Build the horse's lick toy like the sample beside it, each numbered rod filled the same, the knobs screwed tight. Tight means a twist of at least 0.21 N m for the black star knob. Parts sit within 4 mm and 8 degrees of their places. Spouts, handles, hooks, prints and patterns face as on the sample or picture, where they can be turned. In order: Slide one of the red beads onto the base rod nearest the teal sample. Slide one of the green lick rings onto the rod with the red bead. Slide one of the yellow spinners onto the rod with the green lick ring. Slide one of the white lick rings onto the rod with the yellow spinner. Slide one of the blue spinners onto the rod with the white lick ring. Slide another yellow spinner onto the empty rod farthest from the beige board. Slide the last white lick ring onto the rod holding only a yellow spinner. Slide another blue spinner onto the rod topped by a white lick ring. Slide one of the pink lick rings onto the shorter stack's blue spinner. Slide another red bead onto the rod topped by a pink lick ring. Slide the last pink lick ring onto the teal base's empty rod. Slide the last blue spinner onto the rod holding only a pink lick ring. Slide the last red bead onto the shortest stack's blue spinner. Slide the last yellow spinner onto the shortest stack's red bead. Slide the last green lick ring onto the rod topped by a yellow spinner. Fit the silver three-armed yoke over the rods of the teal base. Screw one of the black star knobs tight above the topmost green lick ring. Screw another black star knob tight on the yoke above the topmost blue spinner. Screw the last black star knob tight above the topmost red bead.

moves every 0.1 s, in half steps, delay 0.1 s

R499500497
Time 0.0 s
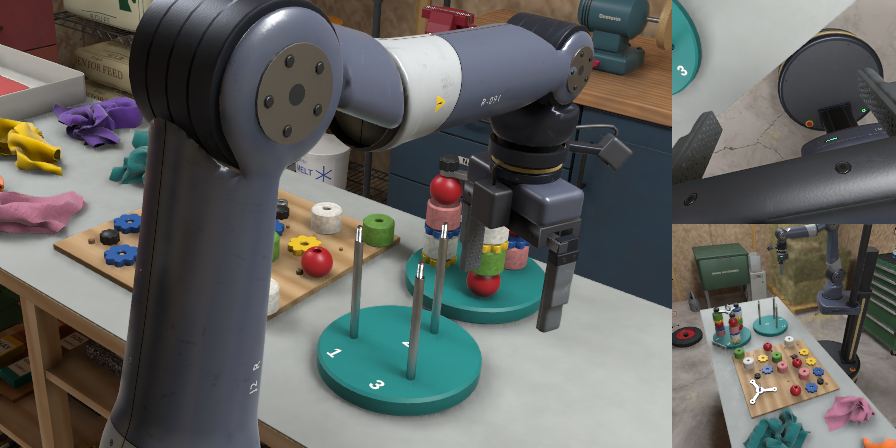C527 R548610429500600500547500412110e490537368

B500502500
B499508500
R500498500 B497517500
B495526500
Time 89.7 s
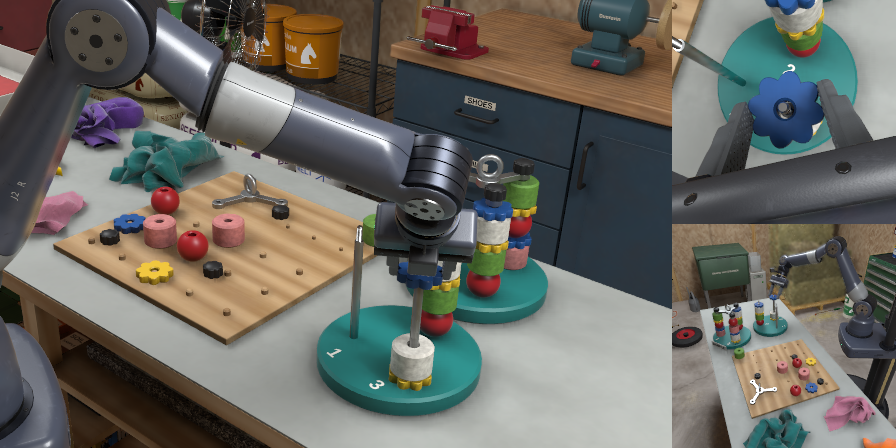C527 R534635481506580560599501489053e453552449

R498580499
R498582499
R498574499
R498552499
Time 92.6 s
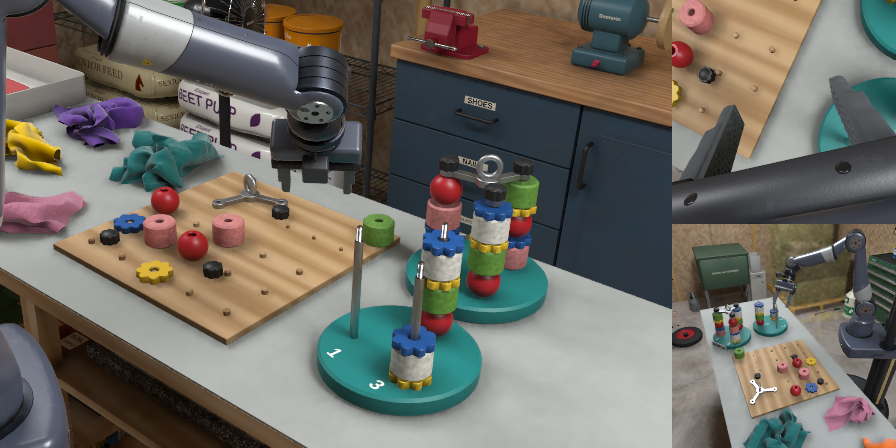C527 R499624519501580559600500499071e426539460

R443554578502494501500
R443556578500494500500
R444558576500494500500
R444556576
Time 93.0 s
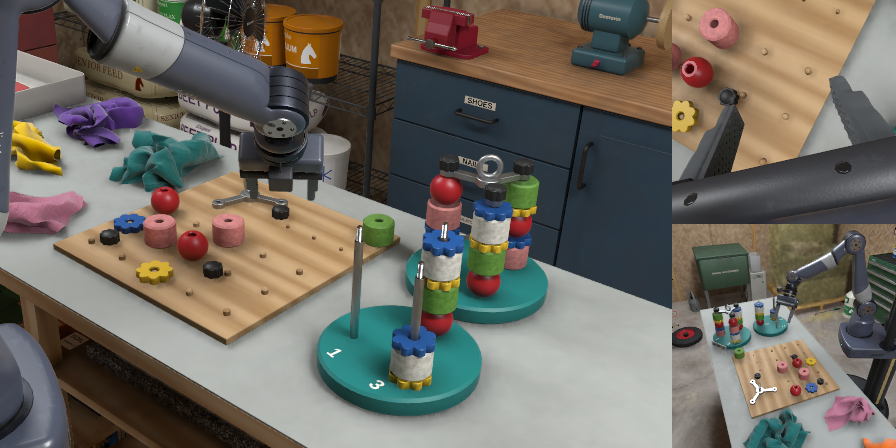C527 R487636537498580559600500503071e427540467

R444556576500496500500
R446554577500494500500
R446556577502494501500
R448554571
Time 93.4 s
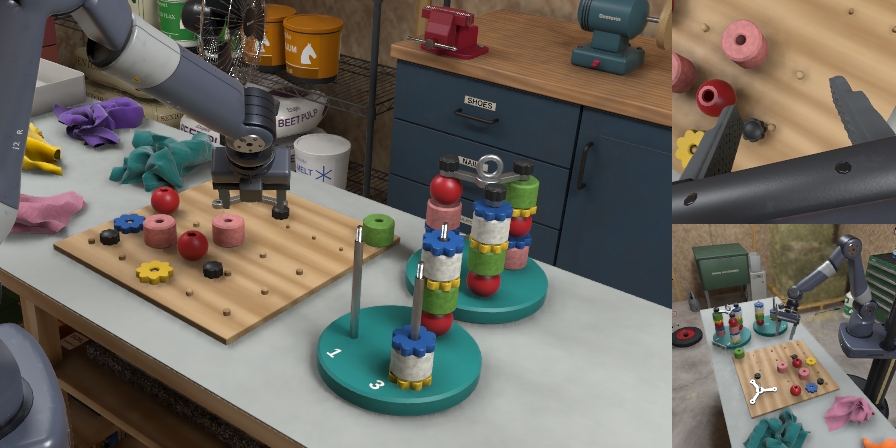C527 R474648554496581559600500507071e429544478

R454546563501496498500
R466532544
R480518526502498501500
R491506511
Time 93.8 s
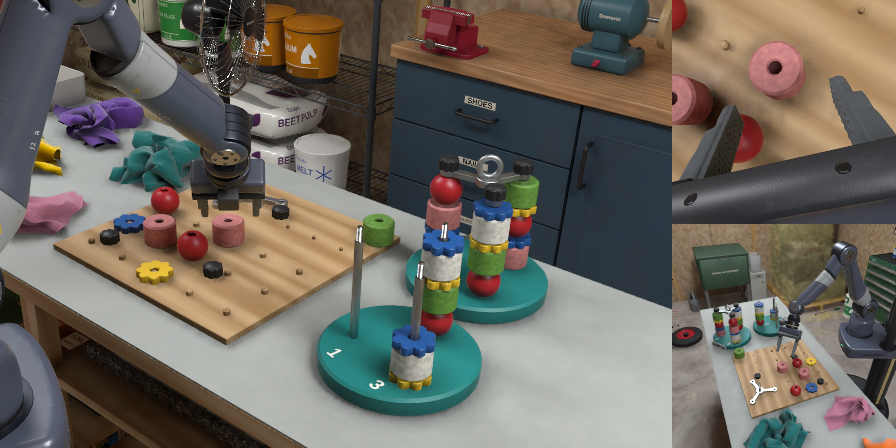C527 R464659568495581559600499509071e430548489

hold
hold
hold
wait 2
R502498496
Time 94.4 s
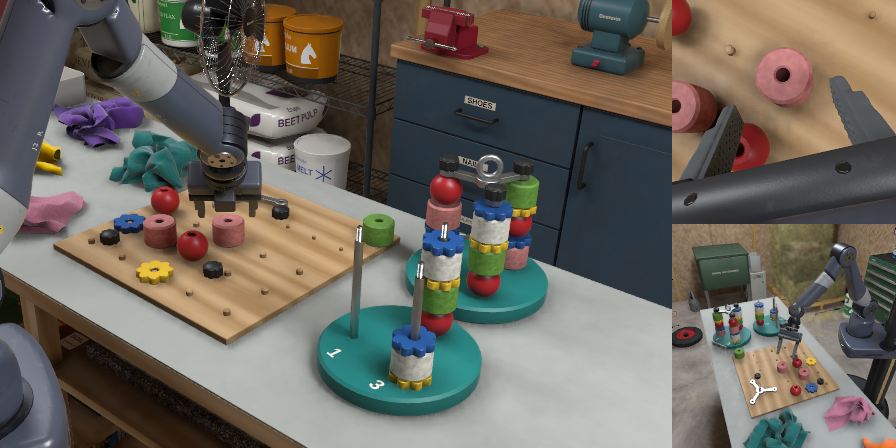C527 R463660569494580560600500510071e431549490

R502498494
hold
hold
hold
R498514510
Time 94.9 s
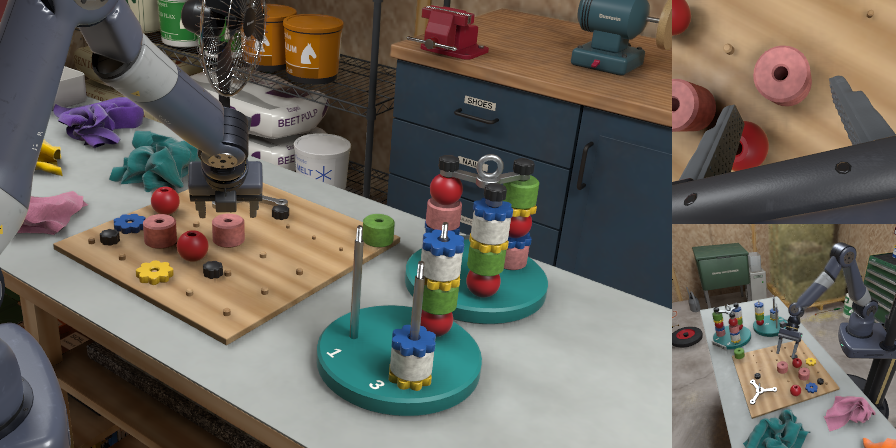C527 R464660569494580560600500510071e431549490

R497530523
R497546533
R495550537
R496540531
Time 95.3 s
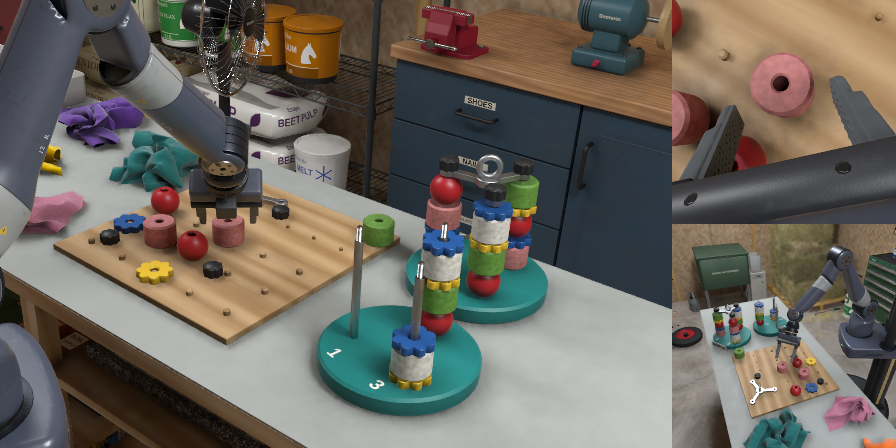C527 R463666574494580559600500510071e433553495

R497526518500500500500
hold
R500500500
hold
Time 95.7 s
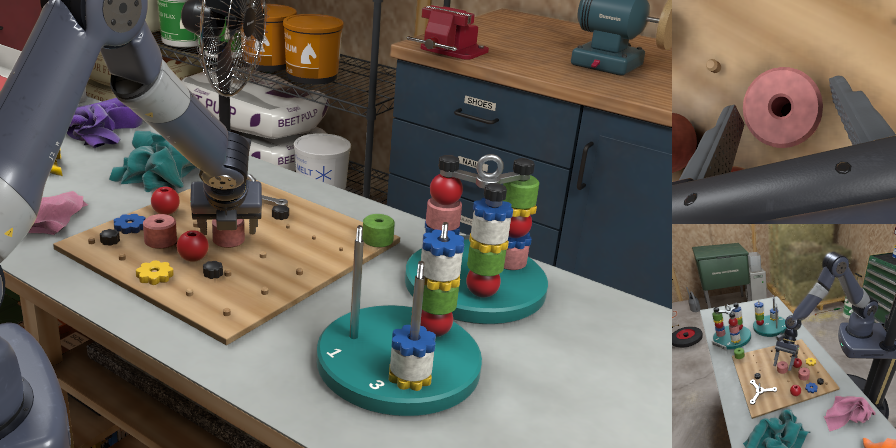C527 R462673578494580559599500510071e435558501

R501498498500500500460
R499498497500500500460
R499498497500500500460
R499498497500500500460
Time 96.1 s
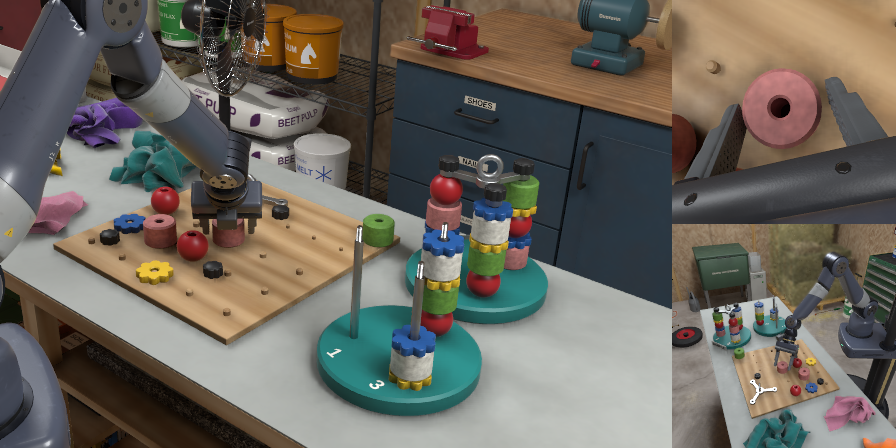C527 R463673579494580559600500510060e435558501

R501498498500500500460
R501498498500500500490
R499498497500500500490
R499498497500500500490
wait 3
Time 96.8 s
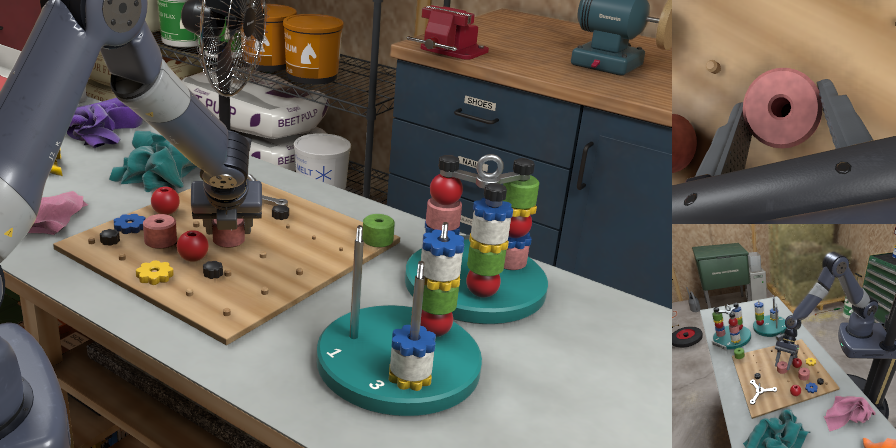C527 R463673579494581559600500510053e435558501

hold
R501480498
R502456494
R510426482
R521410465
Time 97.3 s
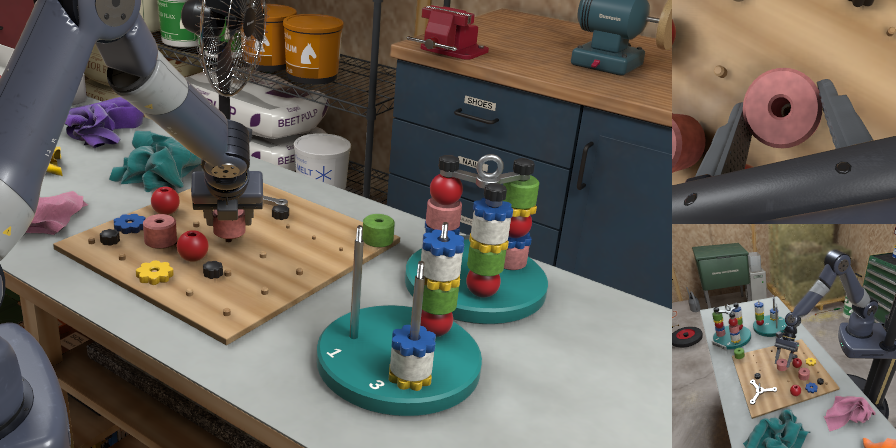C527 R463666578494581559599500510053e434556499

R539416445
R550434428
R556446417
R557452416
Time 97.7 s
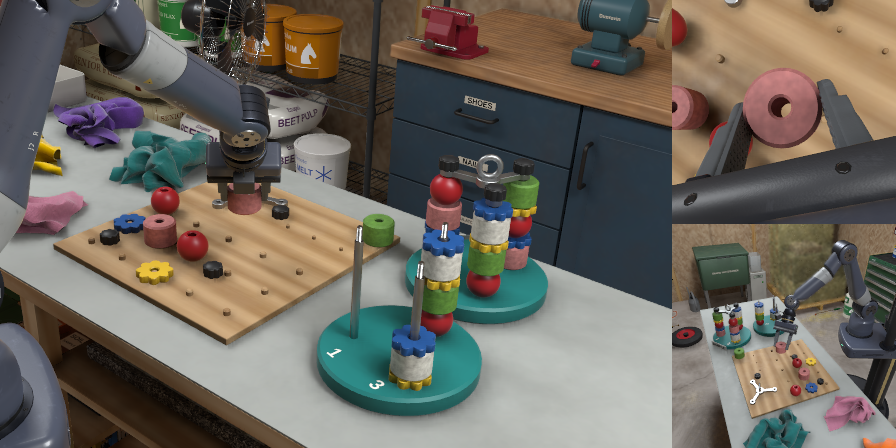C527 R472650566494580559600500510053e431547486

R559454416
R559454416
R560452415
R559454416
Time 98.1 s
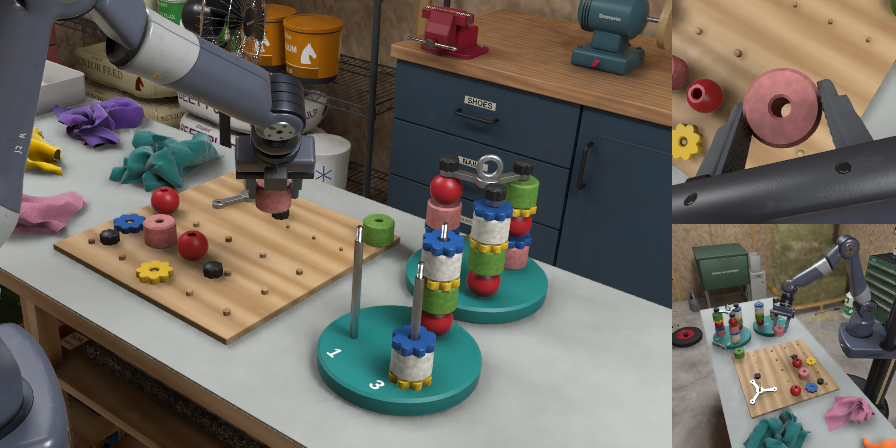C527 R485640548494580559600501510053e432544475

R559452416
R557452416
R559452416
R559454416
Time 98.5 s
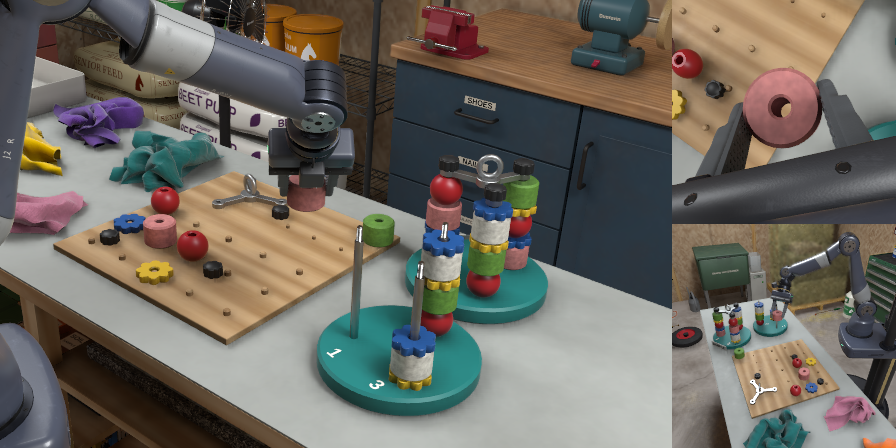C527 R498630530494580559600501510053e433542467

R560458415
R560464415
R563470412
R562480413
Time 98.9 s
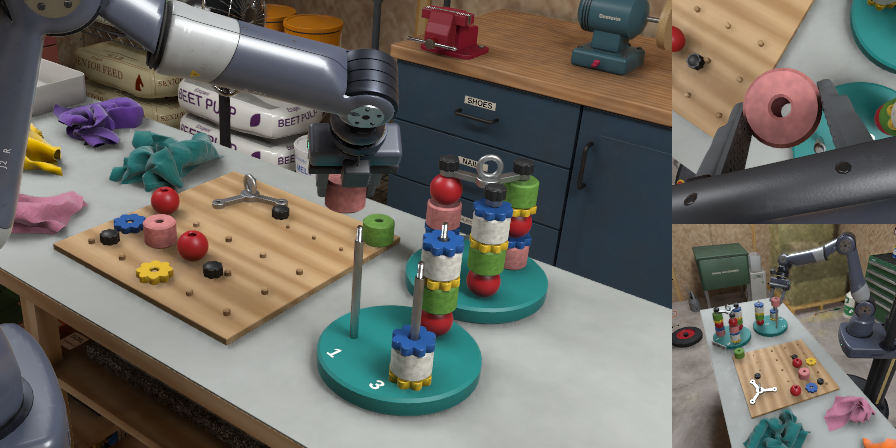C527 R512621511494580559600501510053e437543460

R564490410501502498500
R562498409
R560504415
R553508427500500500500
